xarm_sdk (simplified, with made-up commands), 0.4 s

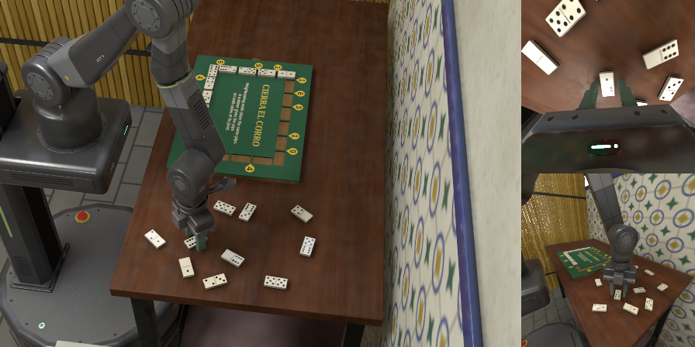R 397 -208 21, 0 0 -100, 66 -75 -1, 38. Base. Camera 659 -1175 1373, -8 66 -75, 99 13 1
arm.set_servo_cartesian([397.4, -208.0, 20.7, -179.7, 0.0, 41.2])
arm.set_gripper_position(295)
base.move(0.0, 0.0, 0.0)

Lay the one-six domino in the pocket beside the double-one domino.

arm.set_servo_cartesian([397.9, -206.8, 18.7, -179.8, 0.0, 41.2])
